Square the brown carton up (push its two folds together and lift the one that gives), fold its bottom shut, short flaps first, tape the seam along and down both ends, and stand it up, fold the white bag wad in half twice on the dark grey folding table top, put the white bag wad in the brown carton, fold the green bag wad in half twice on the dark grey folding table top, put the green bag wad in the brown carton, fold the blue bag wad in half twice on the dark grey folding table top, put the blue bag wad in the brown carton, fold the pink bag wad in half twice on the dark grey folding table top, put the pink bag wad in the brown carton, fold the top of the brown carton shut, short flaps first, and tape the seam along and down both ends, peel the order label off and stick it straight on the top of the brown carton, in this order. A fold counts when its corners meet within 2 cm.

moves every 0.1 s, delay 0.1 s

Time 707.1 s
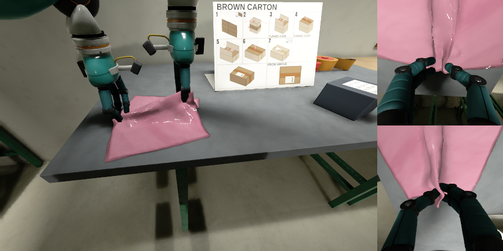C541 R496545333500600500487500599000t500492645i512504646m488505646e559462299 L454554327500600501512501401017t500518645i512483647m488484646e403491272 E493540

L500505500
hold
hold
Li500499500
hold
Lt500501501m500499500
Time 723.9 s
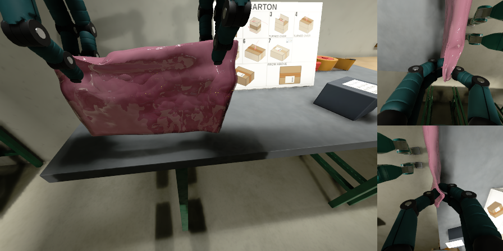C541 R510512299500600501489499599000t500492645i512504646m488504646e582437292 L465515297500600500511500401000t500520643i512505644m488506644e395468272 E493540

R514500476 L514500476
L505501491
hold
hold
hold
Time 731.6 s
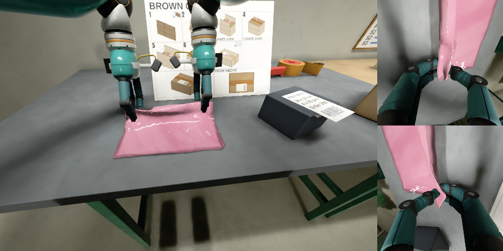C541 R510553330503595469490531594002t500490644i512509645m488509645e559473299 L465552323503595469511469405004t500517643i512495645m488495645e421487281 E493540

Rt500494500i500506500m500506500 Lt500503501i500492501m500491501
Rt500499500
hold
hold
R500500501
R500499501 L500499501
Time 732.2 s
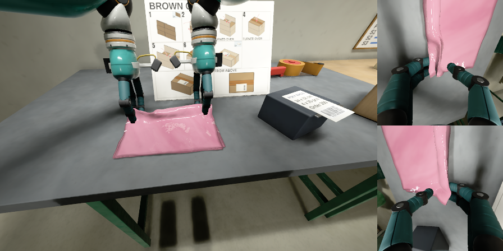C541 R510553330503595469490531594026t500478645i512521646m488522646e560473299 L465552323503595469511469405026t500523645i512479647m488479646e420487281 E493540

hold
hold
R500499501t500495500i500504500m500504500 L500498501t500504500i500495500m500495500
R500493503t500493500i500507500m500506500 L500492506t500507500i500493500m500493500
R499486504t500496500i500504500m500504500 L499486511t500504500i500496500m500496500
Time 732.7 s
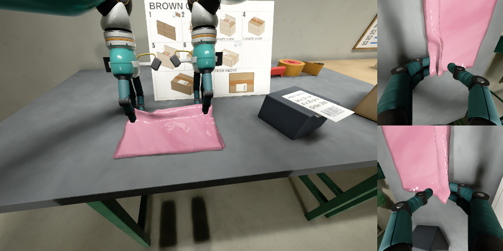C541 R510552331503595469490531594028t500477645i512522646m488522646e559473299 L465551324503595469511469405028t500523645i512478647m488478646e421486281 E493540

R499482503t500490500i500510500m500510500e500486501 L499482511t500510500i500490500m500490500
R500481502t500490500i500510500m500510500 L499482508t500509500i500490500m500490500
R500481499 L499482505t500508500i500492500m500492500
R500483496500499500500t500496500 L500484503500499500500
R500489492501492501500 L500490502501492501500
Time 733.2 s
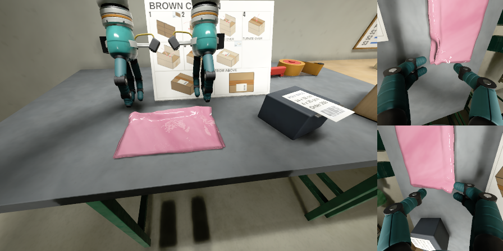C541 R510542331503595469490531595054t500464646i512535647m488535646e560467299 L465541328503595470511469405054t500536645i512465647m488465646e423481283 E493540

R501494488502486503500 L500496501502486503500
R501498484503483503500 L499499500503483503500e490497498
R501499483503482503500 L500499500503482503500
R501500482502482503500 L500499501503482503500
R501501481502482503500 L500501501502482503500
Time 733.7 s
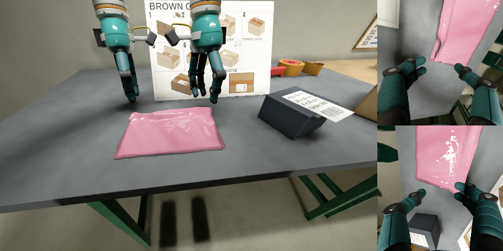C541 R510540325506597475466526590055t500463646i512536646m488536646e566463299 L465539329506596474534474410055t500537645i512465647m488465646e419480282 E493540

R501500481502482503500 L500500501503482504500
R500500482502482503500 L500500501503482504500
R501500482502482503500e509494499 L500501501503482503500
R501500481502482503500e509493499 L500501501502482503500
R501500482502482503500e509495499 L500501501502482503500
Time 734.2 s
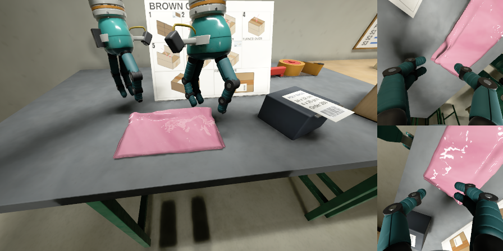C541 R510540314508598482433519572055t500463646i512536646m488536646e572461298 L465540330508598482567482428055t500537645i512465647m488465646e416480281 E493540

R501501482502482503500e508497498 L501500501503482503500
R501500482502482503500 L502500501503482503500
R501500482502482503500 L502500501503482504500
R499501483502482503500 L502501500503482504500
R497501486502483503500 L503500500503483503500
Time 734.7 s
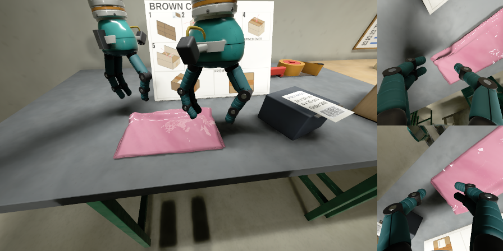C541 R511540304508599489412512546055t500463646i512536646m488536646e577459297 L466540330506599490588490454055t500537645i512465647m488465646e413481280 E493540

R494500489502483503500 L506500500503483503500e500497501
R490500491502483503500 L510500500502483503500
R483500495502484503500 L517499499502484503500
R477501499502485503500 L523499497502485503500
R473501502502485503500e478500503 L527499495503485503500
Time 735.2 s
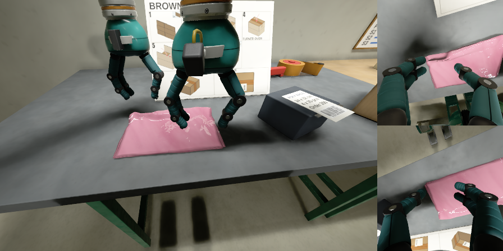C541 R504540300504600495401505516055t500463646i512536646m488536646e575459298 L471540330503600496599496484055t500537645i512465647m488465646e415480281 E493540

R472500504502485503500 L529499495503485503500
R471500505503485503500 L530498495502485503500
R473501504502487502500 L528499495502486502500
R484500503501492501500 L517499497502492501500
R494500501501497501500 L506500499
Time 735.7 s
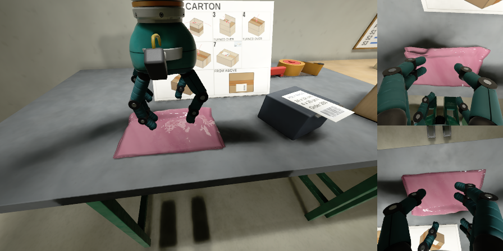C541 R490541302501600499400501490055t500463646i512536646m488536646e563460299 L486539327499600500599501510055t500537645i512465647m488465646e426481283 E493540

hold
L500500500500500500500
R501500500
hold
R501500500
hold
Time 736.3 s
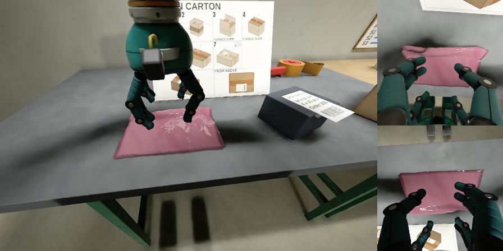C541 R489541302500600500401500489055t500463646i512536646m488536646e562461299 L487539327499600500599501511055t500537645i512465647m488465646e427481284 E493540

R501500500
hold
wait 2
R499514500 L501515501
R498528501 L501529502
R498533501500501500500 L501533501499501500500
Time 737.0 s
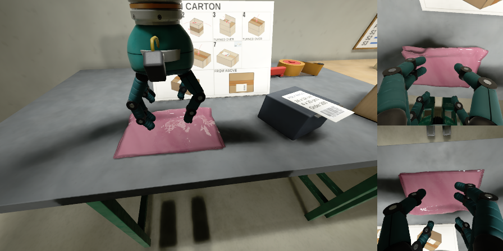C541 R489543302500600500401500489055t500463646i512536646m488536646e562462299 L487541327499600501599501511055t500537645i512465647m488465646e427482284 E493540

R498527501 L501526502e505510499
R499519501 L501519500
R499511500500500500500 L501511500
R499507500 L500507500
R500507500 L499507500
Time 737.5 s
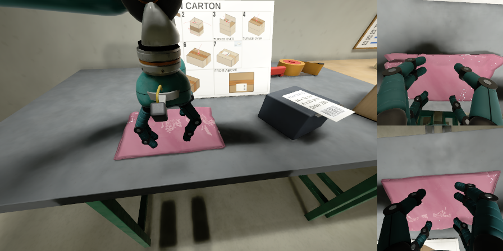C541 R489555303500600500400500490055t500463646i512536646m488536646e559470299 L487554328499600500599501510055t500537645i512465647m488465646e430487283 E493540

L500505500i500499500
R501503500
hold
hold
Rm500501501 L499503499
R501503500500500500500i500501501 L499504499500500500500
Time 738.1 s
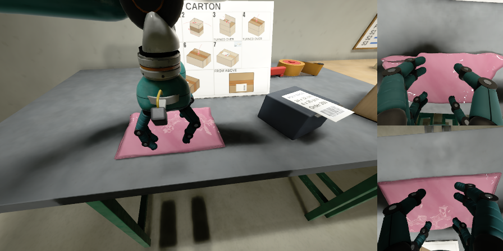C541 R488557303499600500401499490055t500463646i512536646m488535646e559471299 L488555328499600500599501510055t500536645i512464647m488464646e430488282 E493540

R501504500t500505500i500496501m500496501 Lt500496500i500505500m500505500
R501504500500500500500m500495500 L499504500500500500500
Rt500505500i500495500m500495500 Lt500495500
R501503501t500505500i500495500m500495500 Lt500495500i500505500m500505500
Rt500505500i500495500m500495500 Li500505500m500505500
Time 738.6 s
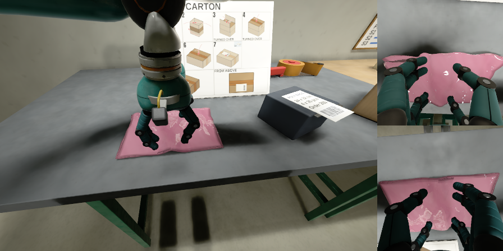C541 R488557303498600500401498490048t500467645i512532647m488532647e560471299 L488555328500600501600500510049t500534645i512467646m488467646e429489282 E493540

Rt500505500i500495500m500495500 Lt500495500i500505500m500505500
Rt500505500i500495500m500495500 Li500505500m500505500
Rt500505500i500495500m500495500 Lt500496500i500505500m500505500
R501504500t500505500i500495500m500495500 Lt500496500i500505500m500505500
Rt500505500i500495500m500495500 Lt500496500i500505500m500504500
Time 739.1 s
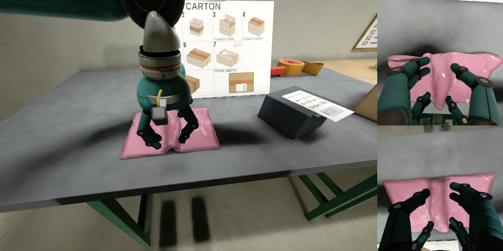C541 R488556303499600500401499490035t500473645i512526646m488526646e560471299 L488555328500600501600500510038t500529645i512473646m488473646e429488282 E493540

R501503500t500505500i500496500m500495500 Lt500496500i500504500m500504500
Rt500505500i500496500m500495500 Lt500496500i500504500m500504500
R501504500t500505500i500496500m500496500 Lt500496500i500504500m500504500
Rt500505500i500496500m500496500 Lt500496500i500504500m500504500
Rt500504500m500496500 Lt500496500i500504500m500504500
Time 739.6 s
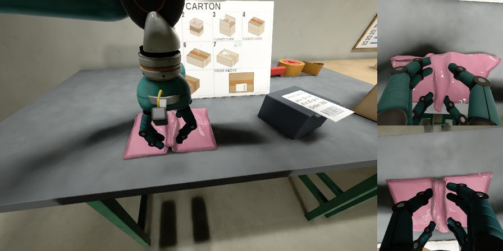C541 R488557303499600501401499490023t500480645i512520646m488520646e560471299 L488555328500600501600500510028t500524645i512479646m488478646e429488282 E493540

Rt500504500i500497500m500496500 L499504500i500504500m500504500
Rt500504500i500497500m500496500 Lt500496500i500504500
Rt500504500m500496500 Li500504501m500504501
Rt500504500i500497500m500496500 Lt500496501i500504501
Rt500499500i500496500m500495500 L499505500i500505500m500504500
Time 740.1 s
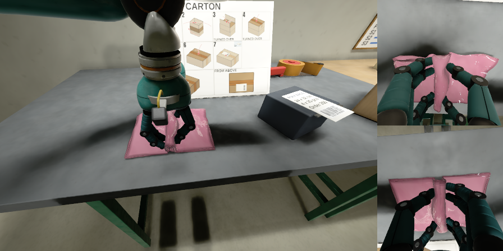C541 R488557303499600501401499490015t500484645i512517646m488516647e560471299 L487555328500600501600500510020t500520645i512483647m488483646e429488282 E493540

Rt500499500 Lt500496500i500506500m500505500
Ri500496500m500495500 L499505500t500495500i500506500m500505500
Ri500496500m500495500 Lt500495500i500506500m500505500
Ri500495500m500494500 Lt500495500i500506500m500505500
Ri500495500m500494500 L499504500t500495500i500506500m500505500
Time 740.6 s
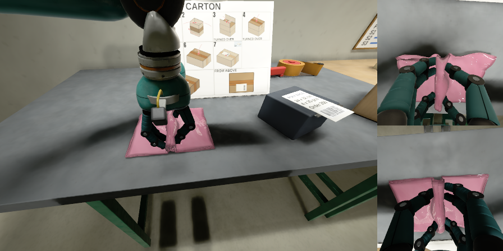C541 R488556303498600501401498490013t500483645i512514647m488513647e560471299 L488555328500600501600500510009t500515646i512490647m488488647e429488282 E493540

R502504501i500495500m500499499 Lt500500499i500506500m500505500
Ri500494500 Lt500501500i500507499m500505500
Rt500501500i500494499 Li500507499m500506500
Rt500509497i500492497m500491497 Lm500506500
Rt500519492i500486493m500483494 L500505500m500506500
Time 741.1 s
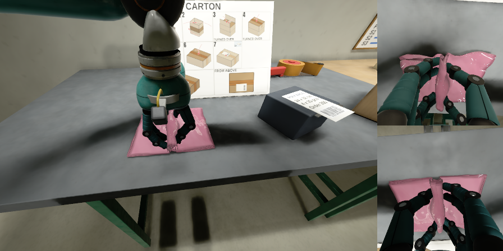C541 R488556303498600500401498490012t500482646i512511647m488512647e560471299 L487555328500600501600500510004t500516646i512496647m488493647e429488282 E493540

Rt500526487i500480490m500478490 Lt500494498i500505498m500505498
L500505500t500483493i500513494m500512494
Rm500482491 Lt500474487i500520489m500518490
R501504500 L500504500t500472486i500522488m500520489
hold
L499505500t500474486
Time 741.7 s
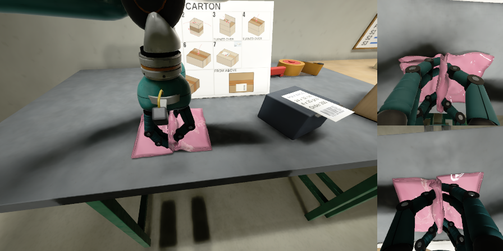C541 R489557303499600501401499490000t500489643i512506645m488507645e560471299 L488555328500600501600500510001t500514645i512497647m488495647e429488282 E493540

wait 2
R500498499 L499499500
R500492499 L499493500
R501487500500501499500 L499488501
R502484500 L501484500500501499500
R503480499500500497500 L504481500500501497500
R506476500500500494500 L506477501500500495500
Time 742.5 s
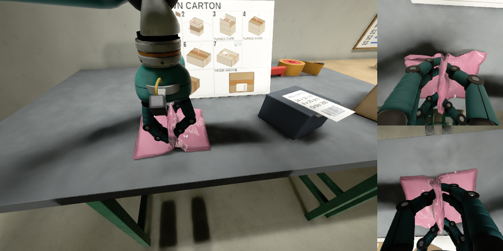C541 R489552303500600501400500491000t500489643i512506645m488507645e561468299 L488550328500600500600500509000t500514645i512497647m488495647e428486283 E493540

R507475501500500493500 L508476501501500493500
R508476501500500493500 L509476501501500493500i500521488
R509476500500500493500 L510476501500500493500
R511477500501500492500 L510478501500500492500
R511483501501500490500e491483498 L510483501501500490500
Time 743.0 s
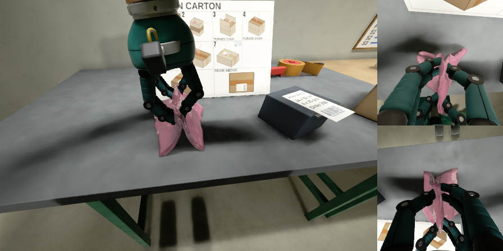C541 R493538303511599501401511491000t500489643i512506645m488507645e559459299 L492537328512599502599488509000t500514645i512498647m488495647e425482283 E493540

R510489501501500488500 L511489502501500488500
R511492501501500487500 L512492502501500487500
R513493501501501486500 L512494501501500487500e491506496
R513492501501500486500 L513493501501500487500e491506496
R512493501501500488500 L512494501501500488500
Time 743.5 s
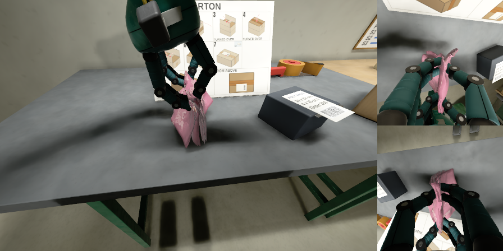C541 R500531304533594503406533491000t500489643i512506645m488507645e553453298 L499530329533594503594467508000t500514645i512498647m488495647e421484282 E493540

R507497500501500493500 L507497501501500492500
hold
R500501500500500499500
R500501500
hold
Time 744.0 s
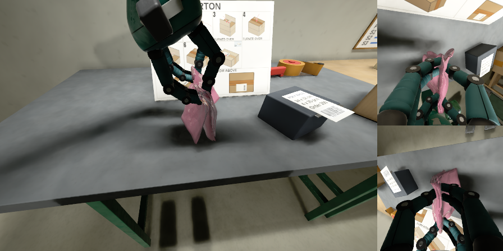C541 R504529304543590504410544492000t500489643i512506645m488507645e550451298 L502527329543590504590456508000t500513645i512498647m488496647e419486281 E493540

hold
hold
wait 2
R500500500500500499500 L500501500500500499500
R500501500500500495500 L500502500500500494500
R499503499501500490500 L500503500501500489500
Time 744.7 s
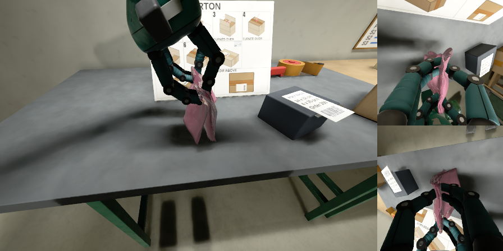C541 R504529304545589504411545492000t500489643i512506645m488507645e549451298 L502528329545589504589455508000t500513645i512498647m488496647e419486280 E493540

R498504499502500487500 L498504500501499487500
R498503500502500486500e469500493 L499504500501500487500
R499503500501500487500e467496490 L500504500502500487500
R499503500501500488500e470496489 L499504500502500488500
R500501500501500492500 L499502500501500492500
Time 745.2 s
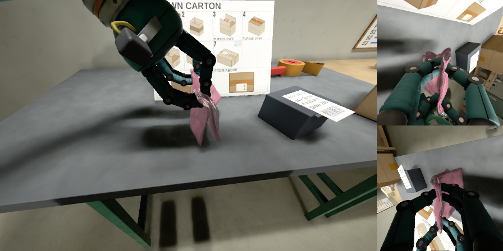C541 R504530304564576506424565493000t500489643i512506645m488507645e535452295 L503529329564576506576435507000t500513645i512498647m488496647e413496275 E493540

R500502499
hold
hold
hold
hold
hold
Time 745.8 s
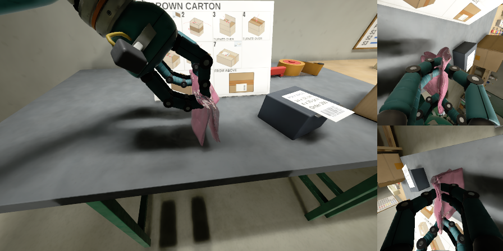C541 R504531304568573506427568493000t500489643i512506645m488507645e530452293 L502530329568573506573432507000t500513645i512498647m488496647e411498273 E493540

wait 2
R497507500 L498506500
R493512499 L495512499
R490514499 L490515498
R488512499500500501500 L487512499500500501500
R485511498 L484510498
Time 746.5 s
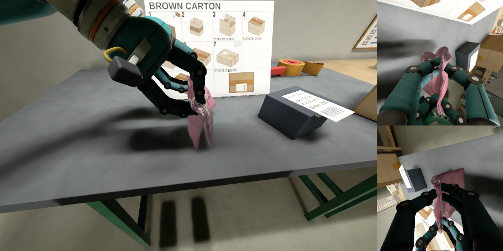C541 R501535304568573506427568493000t500489643i512506645m488507645e527456293 L500534329568573506573432507000t500513645i512498647m488496647e410500271 E493540

R482510497500500502500 L482510498500500502500
R481510497500500504500 L481511498499500504500
R481510498499500506500 L481510498499500506500
R482511499499500508500e494504497 L481511498499500508500
R482513498499500509500 L482512498499500509500
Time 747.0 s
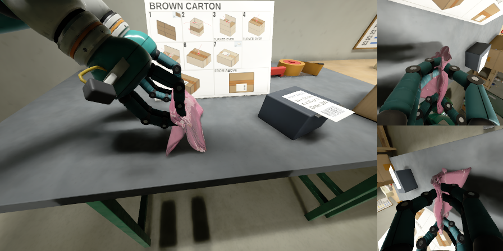C541 R492541303564577506423564493000t500489643i512506645m488507645e522461290 L491539328563577506577436507000t500513645i512498647m488496647e405501268 E493540

R483512498499500511500 L483512499499500511500
R484513498499500513500 L485513499499500512500
R486512499499500513500 L486512499498500513500
R487511499499499513500 L487511498498500513500
R489509499499500512500 L489509499499500512500t500476487
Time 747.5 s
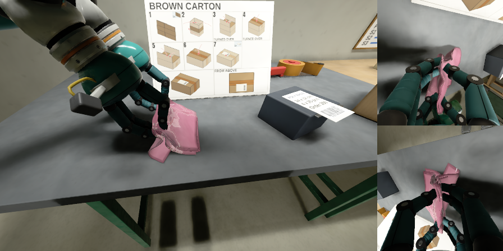C541 R482548302546588504412547492000t500489643i512506645m488507645e523464291 L481546327546589504588454508000t500513644i512498647m488496646e404498270 E493540

R491508499499500511500 L490508499499500511500
R491507499499500511500 L491507499499500510500
R491506499499500510500 L491506499499500510500
R494504499499500506500
L498501500
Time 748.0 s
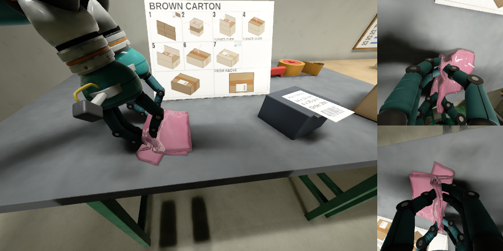C541 R476552301527596503404527491000t500489643i512506645m488507646e529465294 L475551327528596503596472509000t500512644i512498647m488496646e406494272 E493540

hold
hold
Le500495502
Le498486505
Le497479507
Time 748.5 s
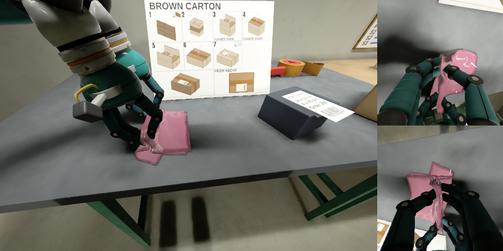C541 R476553302526597502404526491000t500489643i512506645m488507646e530466294 L475551327526596503596474509000t500512644i512498647m488497646e406493273 E493540

Le498477507
L500499501e499477507
Le500477507
Le500478506
R497497500500500497500 L496497500500500498500
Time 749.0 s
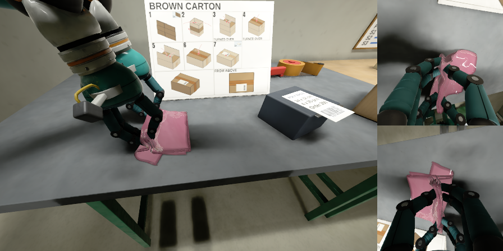C541 R476553302526597502404526491000t500489643i512506645m488507646e530466294 L475551326526597502596474509000t500512644i512498647m488497646e405481276 E493540

R492495499501500494500 L492494499501500494500
R488494498501500492500 L488493499501500492500
R488494498501500492500e473499485 L487494499501500492500e483499489
R488495498501500495500 L489496499
R489497498 L489497499500500498500
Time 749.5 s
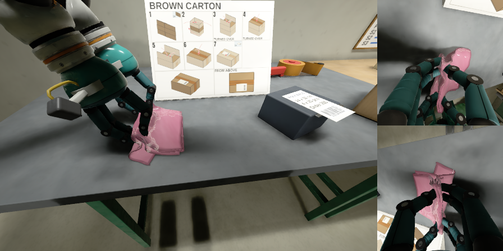C541 R472550301536593503407536492000t500489643i512506645m488507646e520466290 L471549326535593503593464509000t500512644i512498647m488497646e398478273 E493540

R489499498 L489499499
R488500498 L487499499
R486500498 L487500499
R486500499 L487500499e492504493
R487500499 L487500499
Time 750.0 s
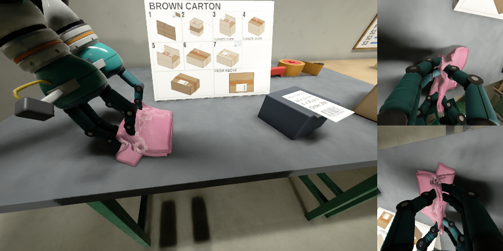C541 R466549300537593504408537492000t500489643i512506645m488507646e513468285 L464548326537593503592463509000t500512644i512498647m488497646e394478270 E493540

R487500499 L487500499
R491500499500500500500 L491500499
hold
hold
hold
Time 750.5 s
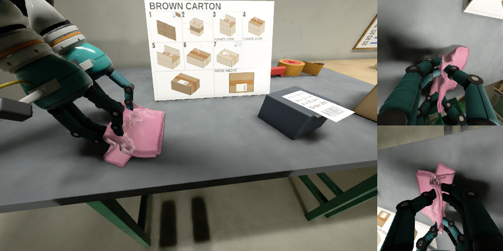C541 R460549300537593503408537492000t500489643i512506645m488507646e508470281 L459548325537593504592463509000t500512644i512498647m488497646e391479267 E493540

R500500500
Le500492502
Le501484504
L500499501e502480505
Le503479505
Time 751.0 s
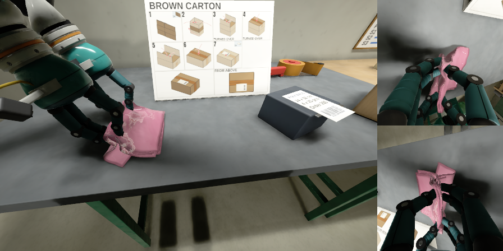C541 R460549300537593504408537492000t500489643i512506645m488507646e508470281 L459548325537593504592463509000t500512644i512498647m488497646e391475268 E493540

Le504479505
Le505480505
R500496499500500498500 L500495500501500498500e502483502
R502486499500500495500 L502486501501500495500e495490496
R503478500501500492500 L502478501501500492500e491495493
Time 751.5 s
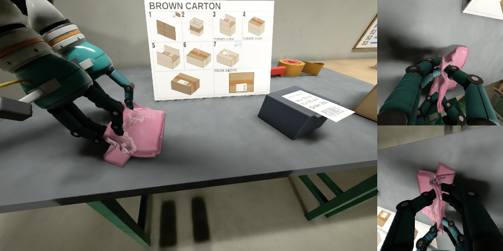C541 R460549300538592504408538492000t500489643i512506645m488507646e507470280 L459547325538592504592462509000t500512644i512498647m488497646e392465270 E493540

R503476499501500491500 L503476501501500490500
R506477500501500490500 L506477501501500490500
R511480501501500490500 L512480502501500490500
R518483501501500489500 L519483503501500490500
R526486502501500489500 L526486503501500489500
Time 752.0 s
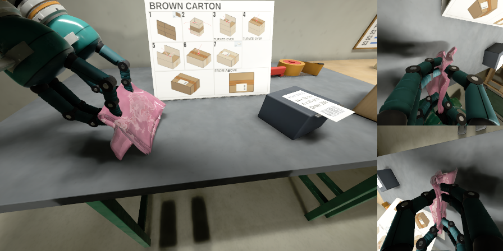C541 R464536300553585505415553493000t500489643i512506645m488507646e503466277 L463535325553585505584447508000t500512644i512498647m488497646e388463267 E493540

R530488503501500489500e510489510 L530488504501500488500
R531490503501500489500e509486508 L531490504501500488500
R530493502501500489500e507483506 L532492504501500489500
R530498502500500491500e507484506 L531498504501500491500
R531501503500501492500e509486506 L531502504501500493500
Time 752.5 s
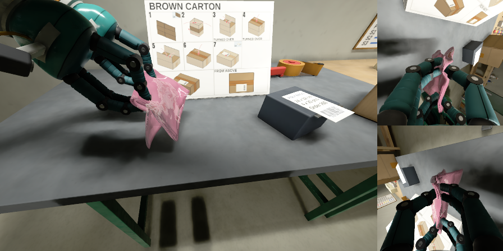C541 R480530302569572507428569493000t500489643i512506645m488507645e507459281 L479529327569572506572431507000t500512644i512498647m488497646e391469269 E493540

R531501503501501493500e508486504 L531501505502499493500
R531504502500500493500e509491506 L531504503501499493500
R530504502500500493500e511495508 L530504503501500493500
R530505502500500493500e512498509 L531505504501500493500
R531504503501500493500e512498508 L531503505501499492500
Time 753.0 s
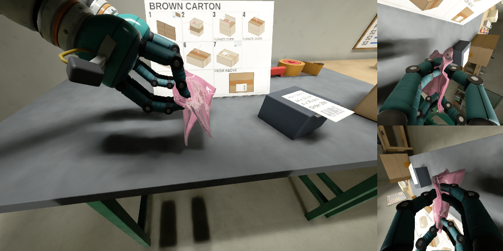C541 R497531303578562507438578494000t500489643i512506645m488507645e512453284 L496530328578563507562422506000t500512644i512498647m488497646e398476274 E493540

R525503502501500494500e509499506 L525503503501499494500
R512502500e504500503 L512501502
Re501501500 L502500501500500499500
R499500500
hold
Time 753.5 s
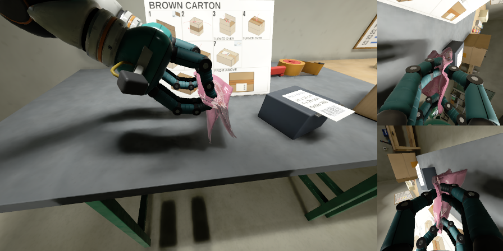C541 R507532304583556508444583495000t500489643i512506645m488507645e516452287 L506531329582556508556417505000t500512644i512498647m488497646e404482276 E493540

hold
hold
hold
R495505499 L495505500
R490510498500500501500 L491509500500500501500
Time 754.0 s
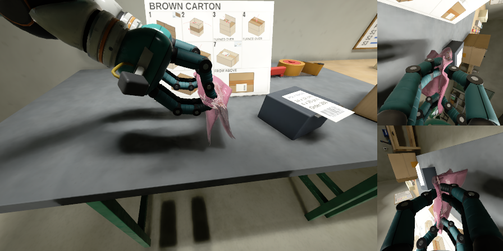C541 R507532304583556508444583495000t500489643i512506645m488507645e516453287 L506531329583556508556417505000t500512644i512498647m488497646e404482275 E493540

R488512498499500502500 L488511499500500502500
R487511498 L487510499
R486510498500500502500 L485509499500500502500
R484508497500500502500 L484508498
R483507497500500502500 L483506498499500502500
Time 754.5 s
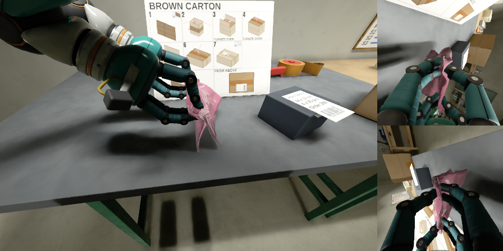C541 R501538304581558508442581495000t500489643i512506645m488507645e513459285 L499536329581558508558419505000t500512644i512498647m488497646e401484273 E493540

R482507497500500502500 L482506498499499502500
R482506498500500502500 L482505499500500502500
R482505498499500503500 L482505498500500503500
R483505498499500503500 L482504498499500503500e491493496
R483505497500500503500 L483504498499500503500
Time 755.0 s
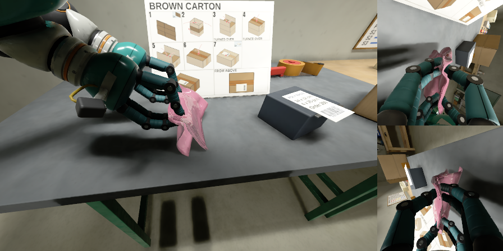C541 R492540303579561507439579495000t500489643i512506645m488507645e507465281 L490539328579561508561421506000t500512644i512498647m488497646e397484270 E493540

R483505498500500503500 L483504499500500503500
R484504498500499503500 L484503499500500503500
R490503498 L490502499
L496501499
hold
